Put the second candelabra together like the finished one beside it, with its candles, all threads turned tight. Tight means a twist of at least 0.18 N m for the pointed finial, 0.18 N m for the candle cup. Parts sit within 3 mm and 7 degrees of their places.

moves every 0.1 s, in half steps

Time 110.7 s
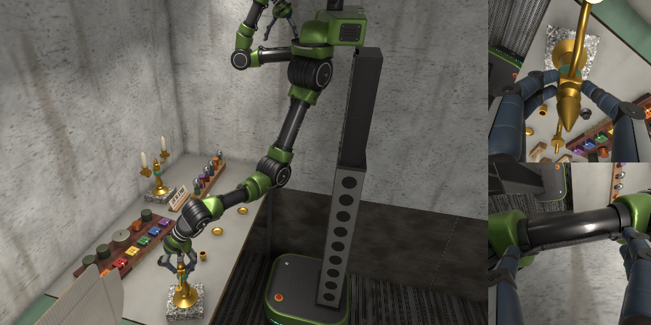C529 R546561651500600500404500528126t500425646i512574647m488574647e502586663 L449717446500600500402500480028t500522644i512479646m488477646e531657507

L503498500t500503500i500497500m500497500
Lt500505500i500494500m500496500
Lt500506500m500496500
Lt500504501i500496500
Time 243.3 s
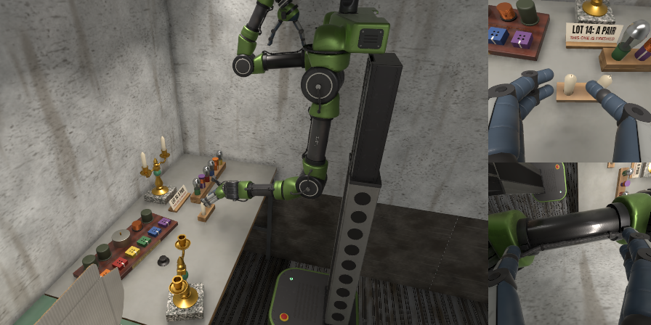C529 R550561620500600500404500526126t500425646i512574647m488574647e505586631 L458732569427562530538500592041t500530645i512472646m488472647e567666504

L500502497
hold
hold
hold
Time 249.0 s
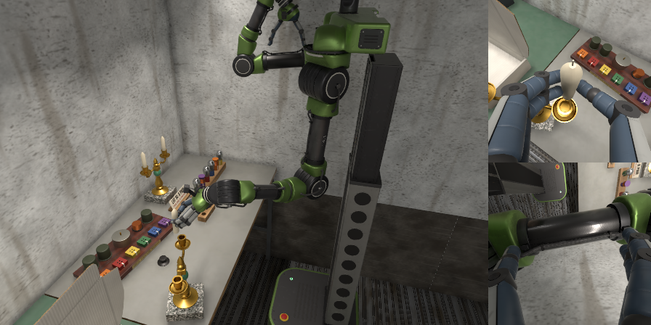C529 R550561620500600500404500526126t500425646i512574647m488574647e505586631 L445683471423562484480500598014t500516644i512486646m488485646e565666503

hold
hold
hold
hold
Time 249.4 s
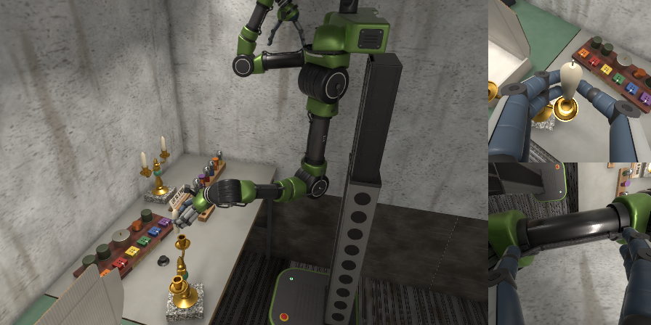C529 R549561620500600500404500526126t500425646i512574647m488574647e505586631 L445683470423562483479500598014t500516644i512486646m488485646e566666504

L513510503500500497500
L519520505501500494500
L522528505499500493500
L518528503
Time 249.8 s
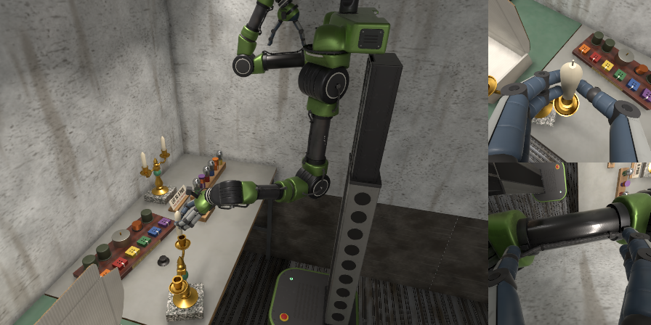C529 R550561620500600500404500526126t500425646i512574647m488574647e505586631 L448686471425564483479501598014t500516644i512486646m488485646e567666504

L513520503
hold
hold
hold
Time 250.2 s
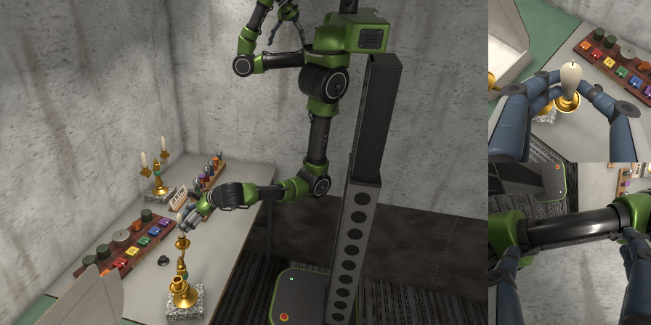C529 R550561620500600500404500526126t500425646i512574647m488574647e505586631 L448688471425564483479501598014t500516644i512486646m488485646e568666505

L503500500
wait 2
L503500500
L503502500
L503506500
L503510500
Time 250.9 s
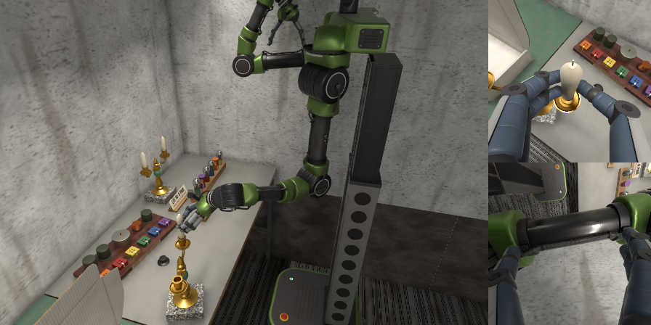C529 R550561620500600500404500526126t500425646i512574647m488574647e505586631 L449689471425564483479501598014t500516644i512486646m488485646e568666505

L503510500
L503510500
L503508500
hold
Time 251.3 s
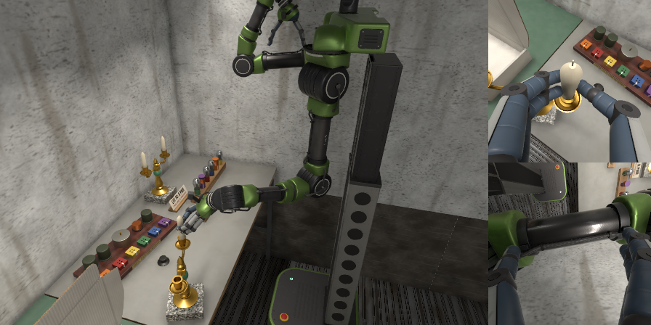C529 R550561620500600500404500526126t500425646i512574647m488574647e505586631 L449691471425564483479501598014t500516644i512486646m488485646e569666505

hold
hold
hold
L503506500
L503512500
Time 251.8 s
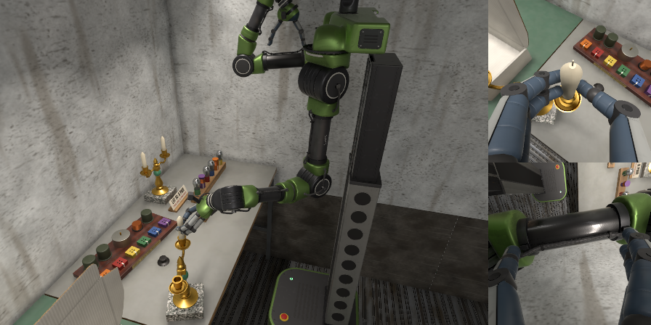C529 R550561620500600500404500526126t500425646i512574647m488574647e505586631 L449691471425564483479501598014t500516644i512486646m488485646e569666505

L503518500
L503518500
L503514500
L503510500t500491497i500508497m500509497
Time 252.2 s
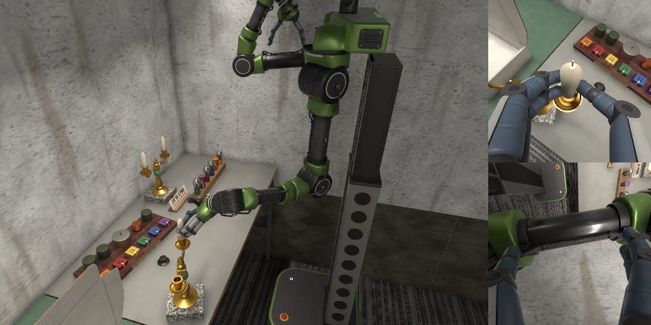C529 R550561620500600500404500526126t500425646i512574647m488574647e505586631 L449694471425564483479501598014t500516644i512486646m488485646e569666505

Lt500497499i500503499m500503499
Lt500501500i500499500m500499500
Lt500502500i500498500m500498500
Lt500503500i500497500m500497500
Lt500504500i500496500m500496500
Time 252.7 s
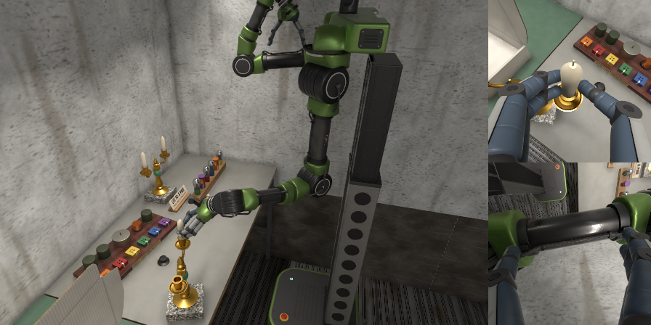C529 R550561620500600500404500526126t500425646i512574647m488574647e505586631 L449695471425564483479501598019t500519645i512483646m488483646e569666506

Lt500505500i500494500m500494500
hold
Lt500502501i500496500
Lt500501501
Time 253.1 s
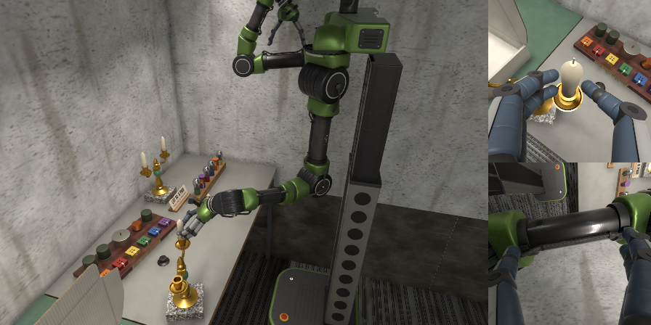C529 R550561620500600500404500526126t500425646i512574647m488574647e505586631 L449695471425564483479501598029t500524645i512478646m488478646e569666506

L504496502t500505500i500495500m500495500
L519482505t500505500i500495500m500495500
L536468509
L551454515
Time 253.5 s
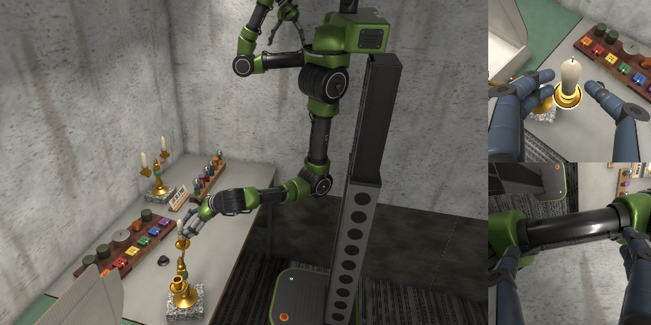C529 R549561620500600500404500526126t500425646i512574647m488574647e505586631 L450693471425564483479501598038t500528645i512473646m488473647e571666506

L557448525500502500500m500499500
L548452549500506500500
L530460571500510500500
L507470600500514500500
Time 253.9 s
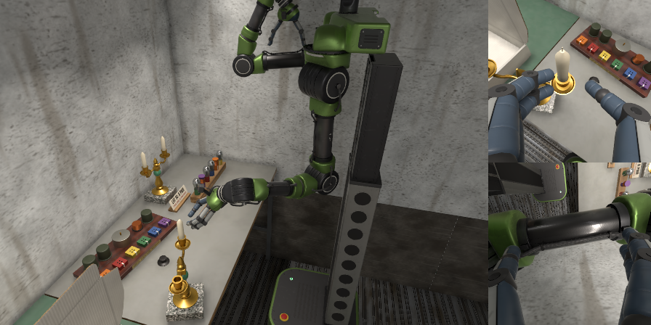C529 R550561620500600500404500526126t500425646i512574647m488574647e505586631 L458686477425564485481501598040t500529645i512472646m488472647e577665510

L490480623501518502500
L478488637501520502500
L475494645501520502500
L476498647501522502500
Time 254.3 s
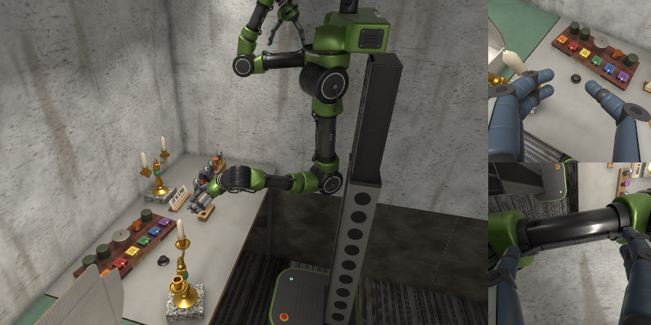C529 R550561620500600500404500526126t500425646i512574647m488574647e505586631 L455684497424564492490501600040t500529645i512472646m488472647e580665508

L479502647501522502500
L484512648501522502500
L489524647501522502500
L499538643501524502500
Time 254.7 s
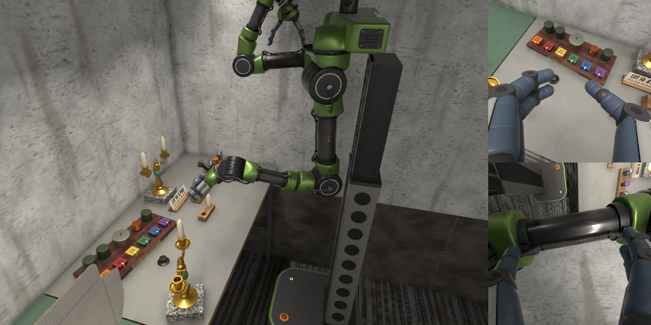C529 R550561620500600500404500526126t500425646i512574647m488574647e505586631 L452685520423564500501501600040t500529645i512472646m488472647e579665505

L508550639503524503500
L517566631503524503500
L526578623501524502500
L534586617501522502500
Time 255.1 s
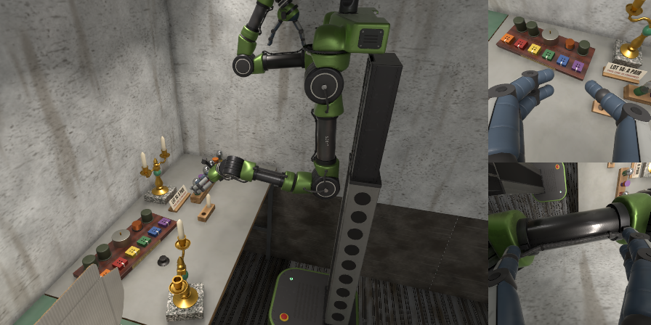C529 R550561620500600500404500526126t500425646i512574647m488574647e505586631 L453694541423563510513501599040t500529645i512472646m488472647e579665502

L537592612501522502500
L539594610501522502500
L541596609501522502500
L541596609501522502500
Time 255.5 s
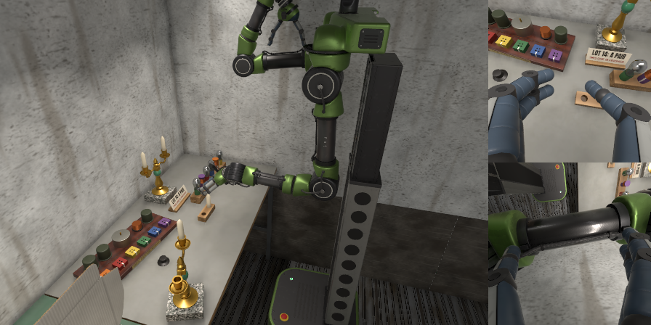C529 R550561620500600500404500526126t500425646i512574647m488574647e505586631 L458708558424562519524501597040t500529645i512472646m488472647e577666501

L542596608503522500500
L541594606503522500500
L539590600500520500500
L534578586500518500500
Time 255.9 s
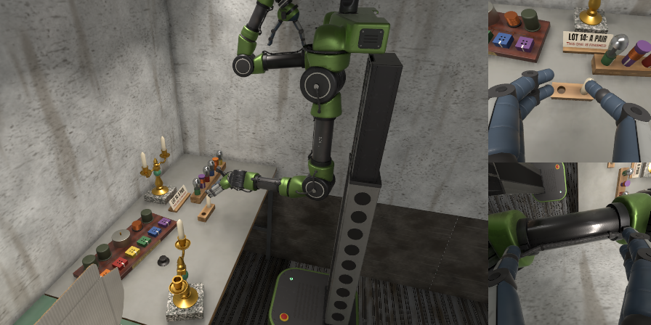C529 R550561620500600500404500526126t500425646i512574647m488574647e505586631 L464723575426562527535500594040t500529645i512472646m488472647e572666502

L528560568500514500500
L517538543
L511520522
hold
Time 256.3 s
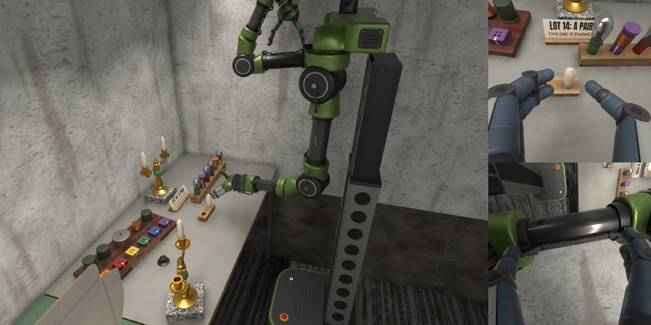C529 R550561621500600500404500526126t500425646i512574647m488574647e505586631 L467731583428562531540500592040t500529645i512472646m488472647e568666504

hold
hold
hold
L491516505
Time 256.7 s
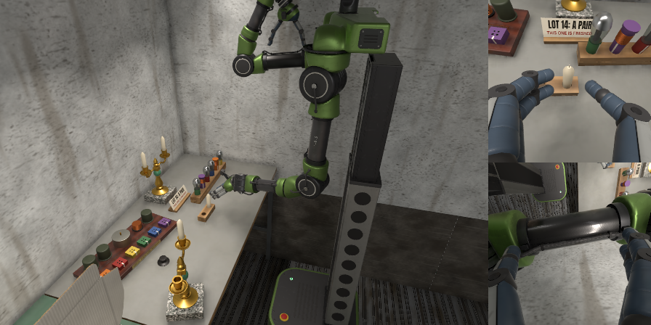C529 R550561620500600500404500526126t500425646i512574647m488574647e505586631 L468731584428562532540500591040t500529645i512472646m488472647e567666504

L479536509501502502500
L469558513
L463572515
L465572514
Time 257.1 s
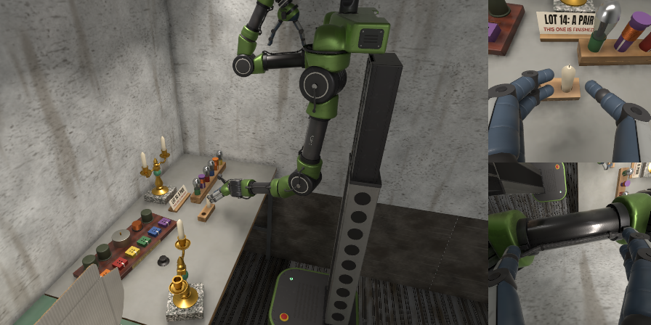C529 R550561620500600500404500526126t500425646i512574647m488574647e505586631 L463740586428561533541500591040t500529645i512472646m488472647e561666508

L469564513
L475552510
L482540510
L489526506
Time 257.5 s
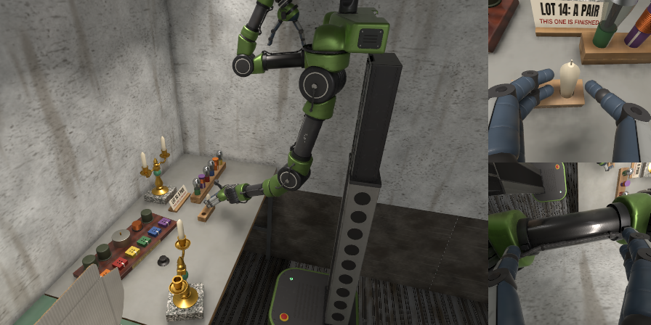C529 R550561621500600500404500526126t500425646i512574647m488574647e505586631 L459748588428561533541500591040t500529645i512472646m488472647e552664514

hold
hold
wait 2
L502498499
Lt500496500i500504500m500504500
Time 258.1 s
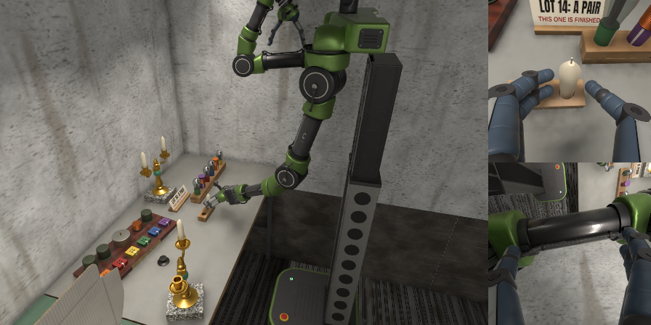C529 R550561621500600500404500526126t500425646i512574647m488574647e505586631 L458750588428561533541500591039t500529645i512472646m488472647e549664516

Lt500488500i500512500m500512500
Lm500512500
Lt500489500i500512500m500512500
Lt500497499i500503499m500503499
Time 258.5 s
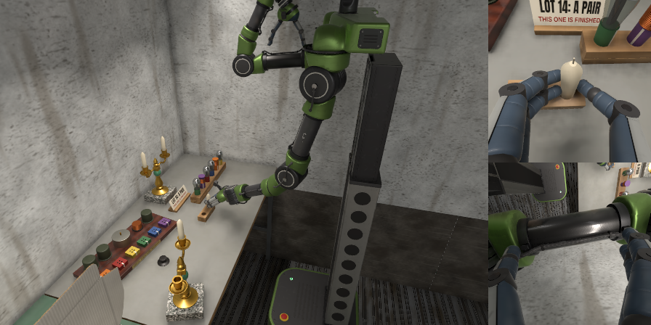C529 R550561621500600500404500526126t500425646i512574647m488574647e505586631 L458750588428561533541500591017t500517646i512484647m488484647e549664516

Lt500492497i500505498m500506498
Lt500487494i500508496m500510495
Lt500487494i500509496
L502494499t500487495i500510497m500512496
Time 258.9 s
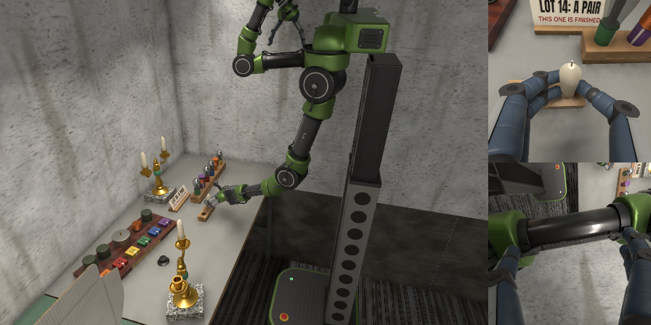C529 R550561621500600500404500526126t500425646i512574647m488574647e505586631 L458750588428561533541500591014t500515644i512485646m488484646e549664516

L502478499
L500456497
L498438491500498500500
L493428479500496500500
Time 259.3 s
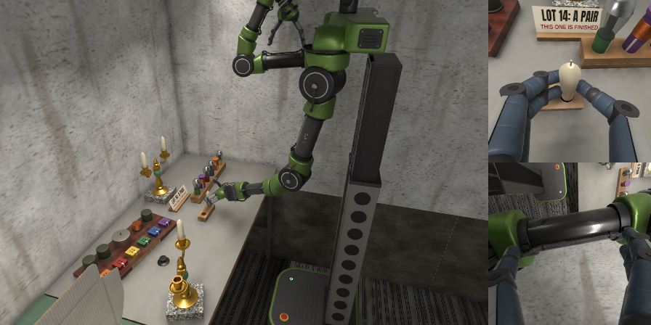C529 R550561621500600500404500526126t500425646i512574647m488574647e505586631 L458744588428561532541500591014t500515644i512485646m488484646e552665514

L484422456500490500500
L474416434500486500500
L463410414500482500500
L458408402500480500500
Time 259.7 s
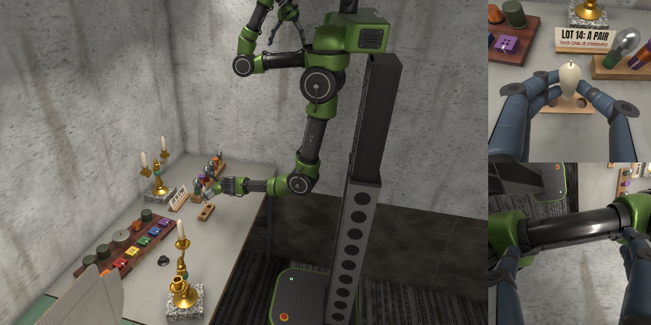C529 R550561621500600500404500526126t500425646i512574647m488574647e505586631 L454731578426562528535500594014t500515644i512485646m488484646e559666509

L456406396500478500500
L455404395500478500500
L455404395498476501500
L455404395498476501500
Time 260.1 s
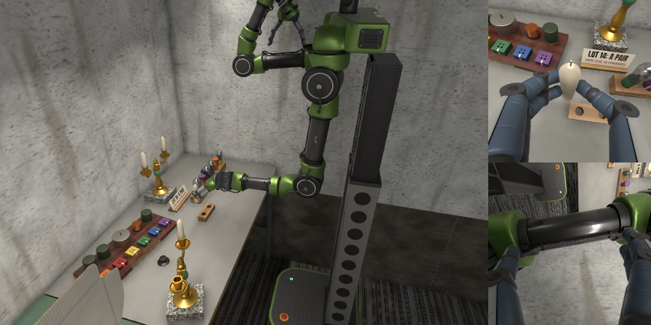C529 R550561620500600500404500526126t500425646i512574647m488574647e505586631 L446717562424562519524500597014t500515644i512485646m488484646e564666505

L455406395498476501500
L455404395500478500500
L455404395500478500500
L455404395500478500500
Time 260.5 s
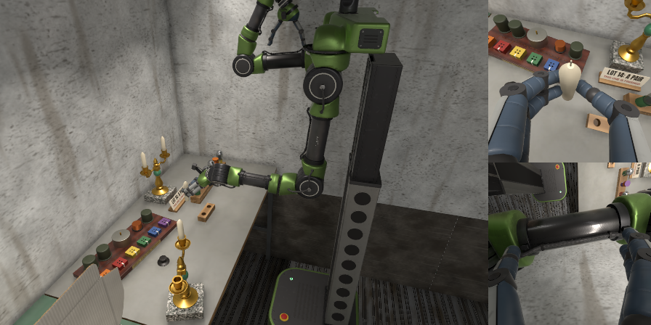C529 R550561620500600500404500526126t500425646i512574647m488574647e505586631 L439702546422562510512500599014t500515644i512485646m488484646e565666505

L455404395498476501500
L455404395498476501500
L455404395498476501500
L456406393500478500500
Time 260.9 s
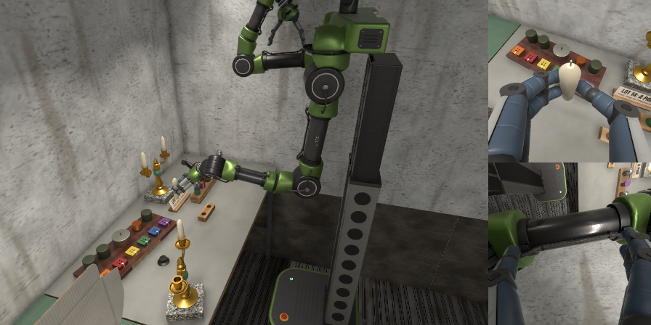C529 R550561620500600500404500526126t500425646i512574647m488574647e505586631 L432688530421562500500500600014t500515644i512485646m488484646e562666505

L459408391500478500500
L466414386500476500500
L475424378500474500500
L486438369498474501500
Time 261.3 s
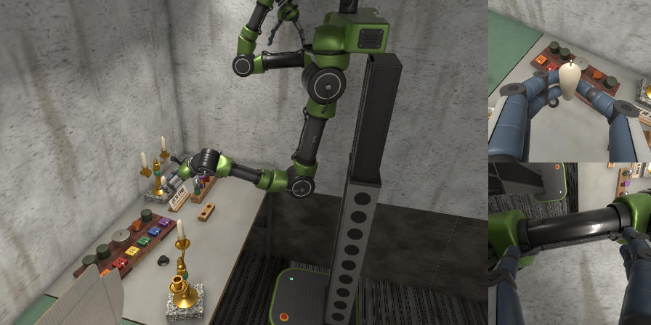C529 R549561620500600500404500526126t500425646i512574647m488574647e505586631 L426675512422562491488500599014t500515644i512485646m488484646e555665504

L501454362498474501500
L515474358498474501500
L528492358500476500500
L538506360500476500500
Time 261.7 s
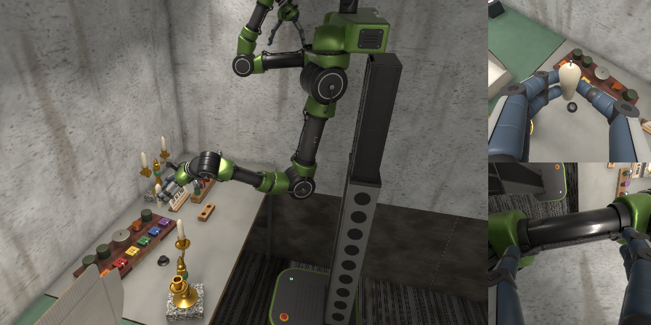C529 R550561620500600500404500526126t500425646i512574647m488574647e505586631 L428672490424562481475500597014t500515644i512485646m488484646e554665502

L545516362500476500500
L549520361500476500500
L550522363500478500500
L549522361498478501500
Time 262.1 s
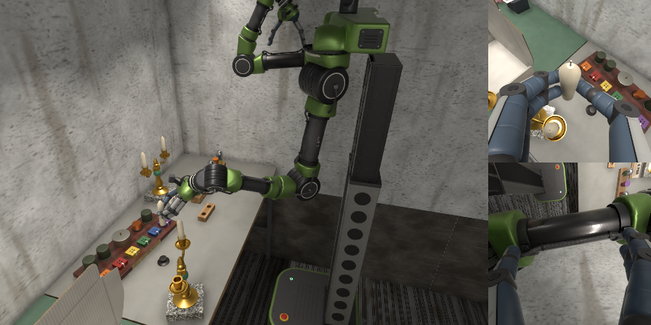C529 R550561620500600500404500526126t500425646i512574647m488574647e505586631 L434675469426562472464499593014t500515644i512485646m488484646e558666500

L550524363497478500500
L550524363497476500500
L550524363499476498500
L550522363500476500500
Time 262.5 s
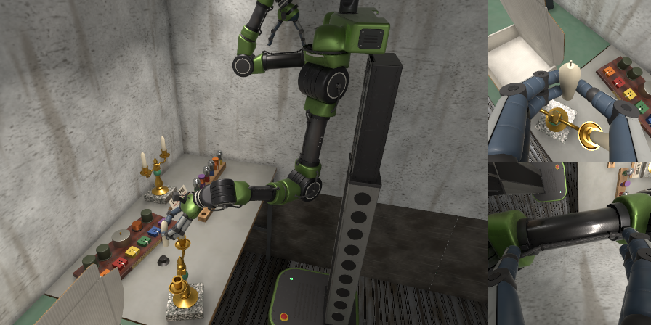C529 R550561620500600500404500526126t500425646i512574647m488574647e505586631 L442679447430562463453500588014t500515644i512485646m488484646e559666499

L549522364500478500500
L547520371500478500500
L541518389500482500500
L533514414499486498500
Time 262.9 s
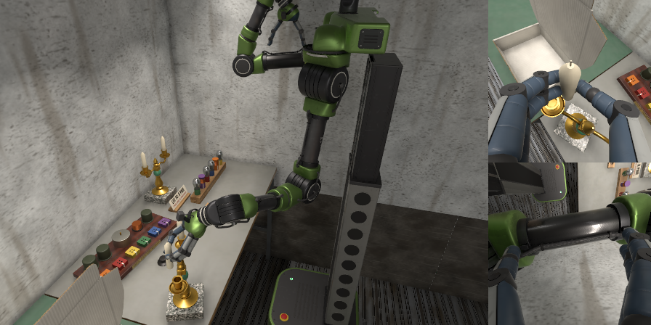C529 R550561620500600500404500526126t500425646i512574647m488574647e505586631 L448682428434562456444499583014t500515644i512485646m488484646e557665495

L522508445500490500500
hold
Lt500489496i500511496m500512495
hold
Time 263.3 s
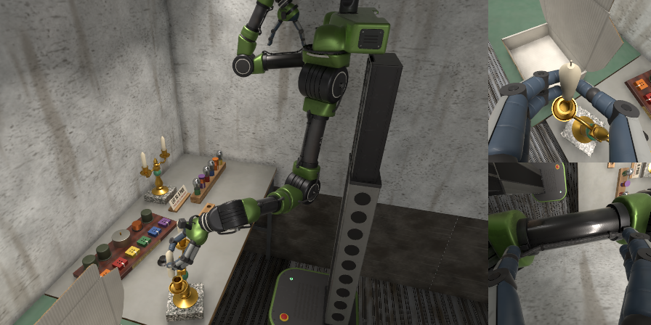C529 R550561620500600500404500526126t500425646i512574647m488574647e505586631 L450683423436562454442499581014t500516644i512485646m488484646e556665493

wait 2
L503498500
hold
L508504504499500498500
L515512509499500496500
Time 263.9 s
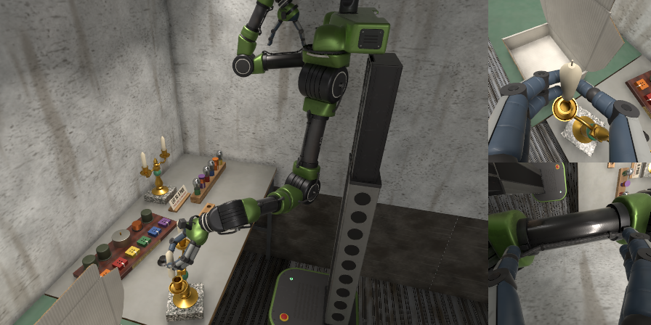C529 R550561620500600500404500526126t500425646i512574647m488574647e505586631 L450683422436562454441500581014t500516645i512485646m488485646e556665494

L520522512498500494500
L519526513
L515524509
hold
